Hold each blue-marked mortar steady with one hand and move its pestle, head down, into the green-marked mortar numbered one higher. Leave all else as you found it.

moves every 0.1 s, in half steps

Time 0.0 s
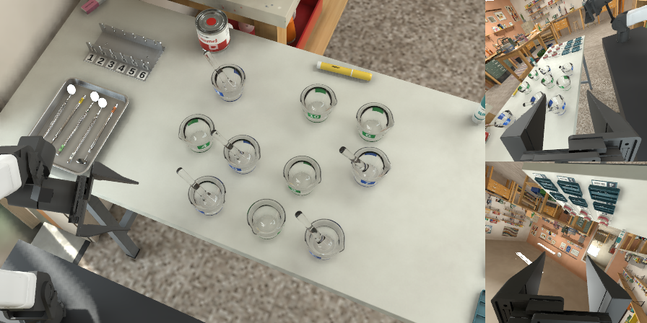C563 R580714270582523553443532575075 L441714339595531492485521403075

R500500500500500500460 L500500500500500500463
R499490511504496499460 L505506503501504504500
R496472528508490500460 L515514508501510512500
R494466550510484505480 L531522507502522520500
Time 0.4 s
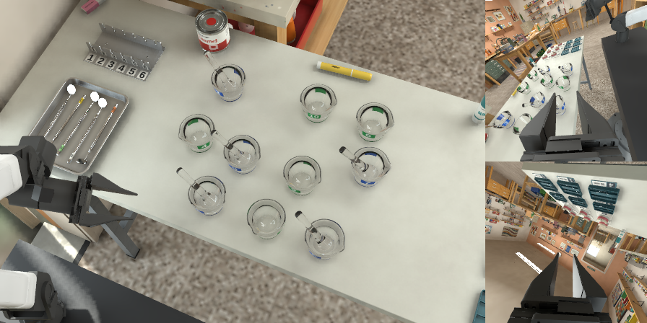C563 R579714270582523553442532575026 L442714338594532491484521404038

R490464574510476512500 L550530508503534530500
R479470592505468524500 L565534508503544539500
R460488604496460537500 L574538503504548549500
R432510616488452551500 L582544503508548556500
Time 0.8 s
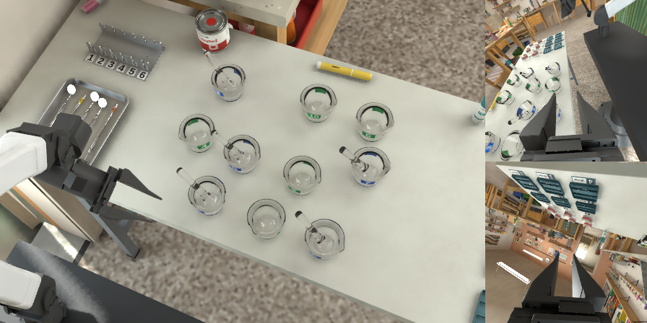C563 R576714282569536563428526564025 L452717337584545469458517411038

R403528622479448564500 L588546503514546563500
R383544620470448574500 L594550508526540565500
R370554611459452581500 L602552514535534569500
R367558600451460583500 L611550522546526566500
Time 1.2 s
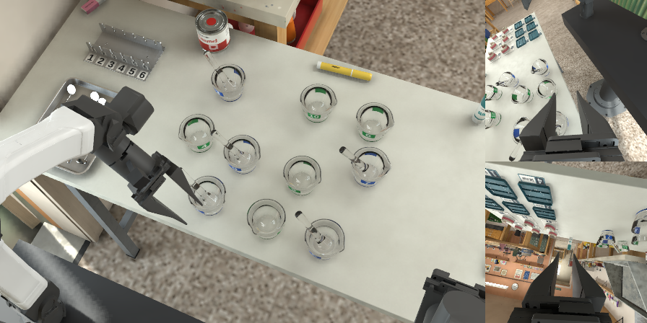C563 R563720300536563569409509540025 L468721336561568459433515427038

R364560592445466583500 L620548531556518563500
R365562588442472578500 L630544537563510552500
R366558583442478571500 L640540538569502542500
R375552578445482560500 L643538533569496530500
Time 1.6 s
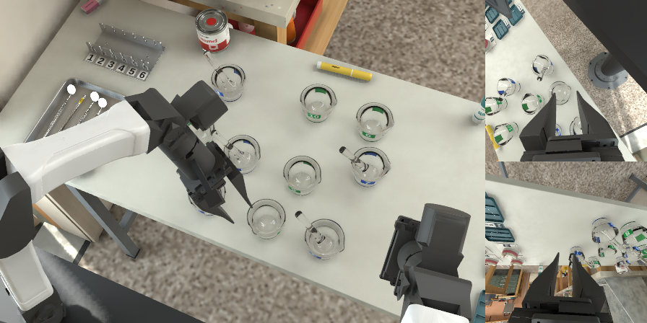C563 R547729316502586551404487526025 L488724337541588475422519441038

R389548575450486550500 L644536529566492520500
R405542566459490537500 L635536525558490512500
R421536557467492529500 L619536523545490505500
R439530541475494520500 L592534521534492502500
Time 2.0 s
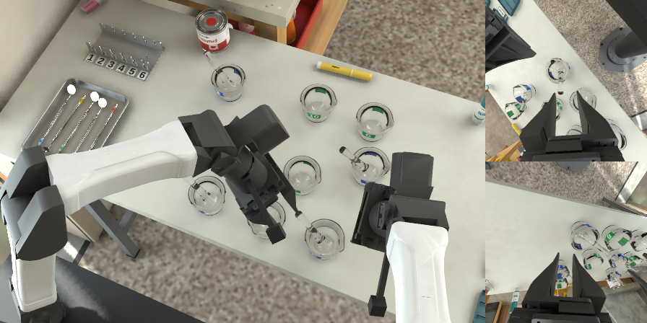C563 R535736328485593534405476523025 L506727336536593496420529448038

R457524525 L559534518
R472516512 L534528517513494500500
R482510503492500509500 L520518517
hold
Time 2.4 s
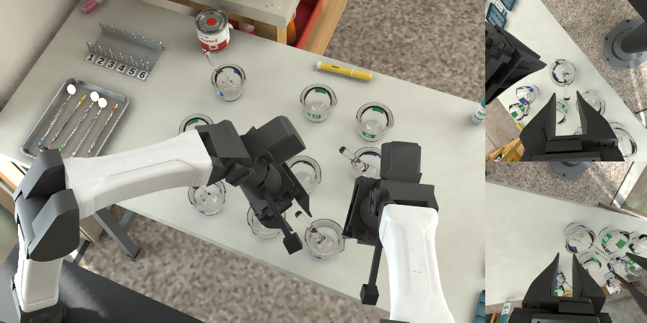C563 R532739330482594529406475523025 L510730336535594501420531449038

hold
R488502503 L513514515
R490518509499500502500 L510526520502494501500
R489536514502502501500 L508540527501492502500
R489556518503502497500 L514562527498494501500
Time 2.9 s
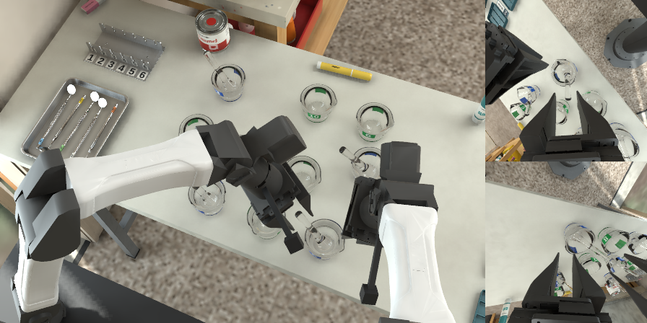C563 R532739330481594529406474523025 L510730336536593502420531449038

R487574520503504495500 L519580523494496500500
R485586513498504494500 L520592519
R485584506496504495500 L517596509492498502500
R490570501496504495500 L513582502492500502500
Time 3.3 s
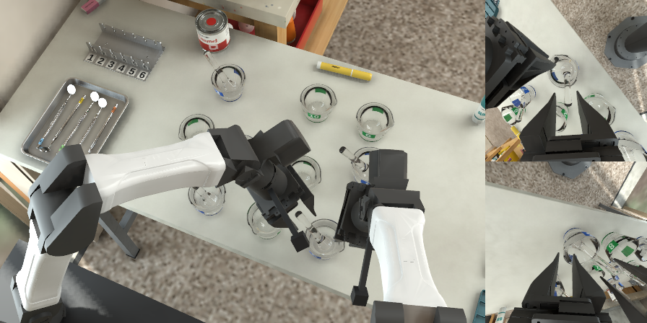C563 R529748331482594529406475523025 L512740339535594501421530447038

R493552498495502497500 L510560499492500502500
L506540500
R498528501
L504524499
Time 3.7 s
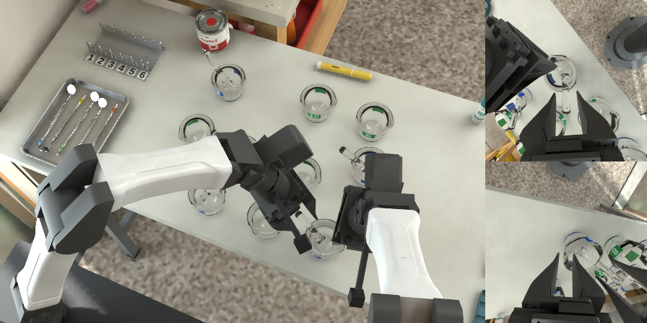C563 R529751331482594529406475523025 L513744339534594500420529447038

hold
R499522496497502497483
hold
hold
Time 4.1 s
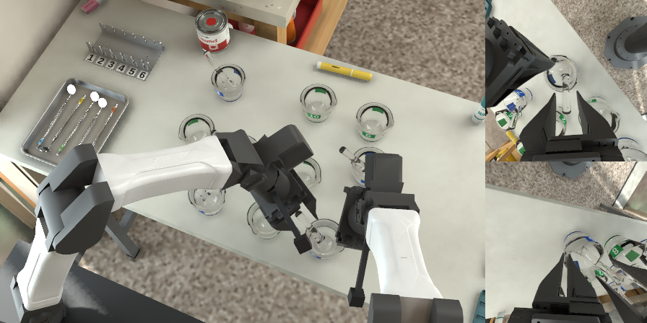C563 R529751331483594529406475523007 L513744340534594500420529447038

R499522496495502497497
hold
hold
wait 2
L501524498494500502471
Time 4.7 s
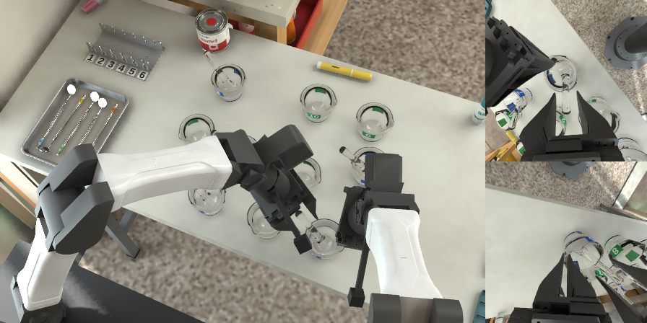C563 R529751331483594529406476523007 L513744340534594500420529447038

hold
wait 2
L495496497496500501500
L486446496498502499496
L474394504505506496500
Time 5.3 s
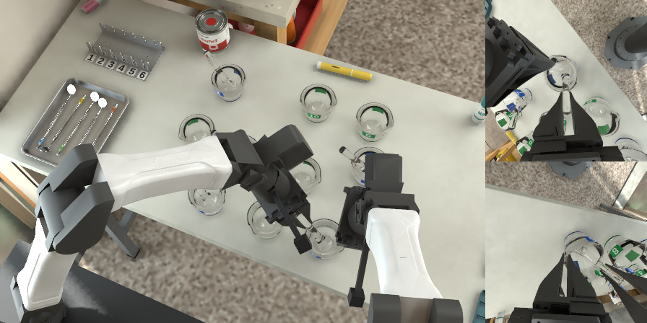C563 R529751331483594529406476523007 L513744340534594500420529447012

L461342518519516492500
L464298554540524480500
L481272606564532462500
L504304649579536456500
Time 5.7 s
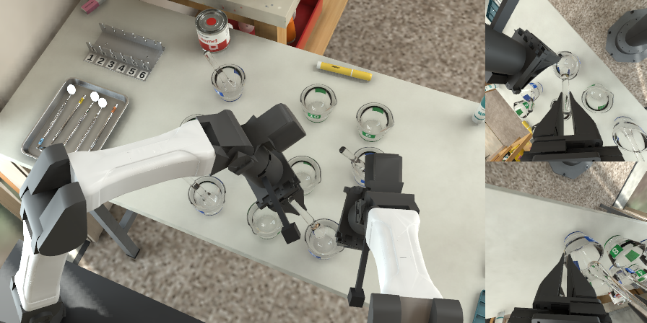C563 R529751332483594529406476523007 L510726344539592506419538456012

L527380676582540466500
L550448683583540478500
L571486679585542485500
L590512672586542489500
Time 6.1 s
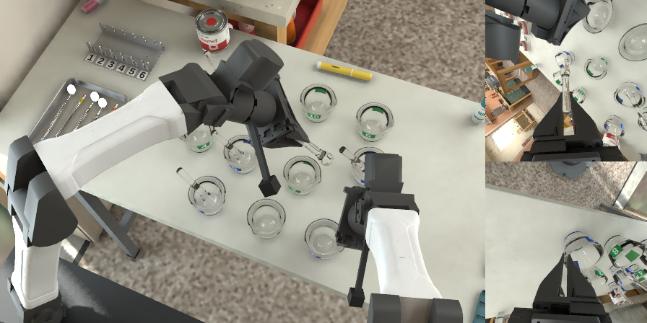C563 R529751332483594529406476523007 L512709364555580526422560481012

L596522664587540491500
L607518650589540490500
L625514634590540486500
L630520616585536485500
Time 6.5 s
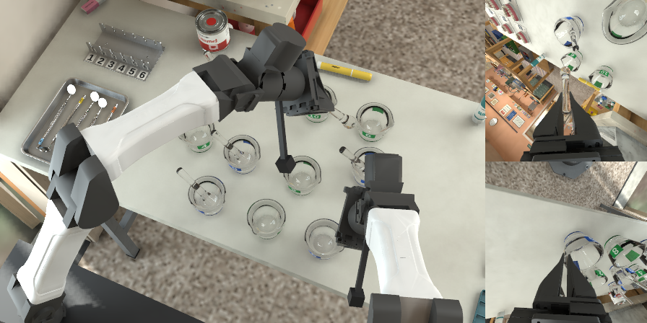C563 R529751332483594529406476523007 L527716386564565541424562520012

L621536594575528484500
L595548568557520489500
L564552540536512496500
L542536521522508498500
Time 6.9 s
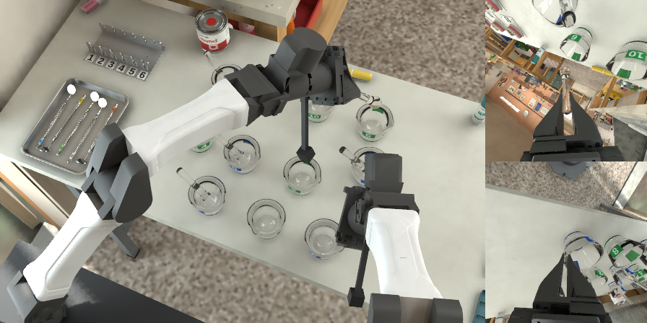C563 R529751332483594529406476523007 L539723396571552548430557543012

L529508512
hold
hold
hold
